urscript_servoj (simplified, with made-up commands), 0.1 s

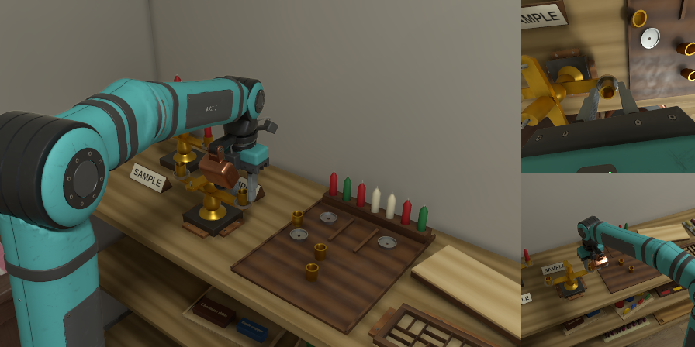R joints -23 2 106 0 72 -168, 613 238 121, 0 0 -100, 19 -98 0, 35. Camera -80 -537 782, 60 62 -51, 71 -70 -2
servoj([-0.4071, 0.0302, 1.8546, 0.0006, 1.2540, -2.9269])
rq_move(174)

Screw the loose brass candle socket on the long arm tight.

servoj([-0.4071, 0.0307, 1.8547, 0.0005, 1.2542, -2.8224])
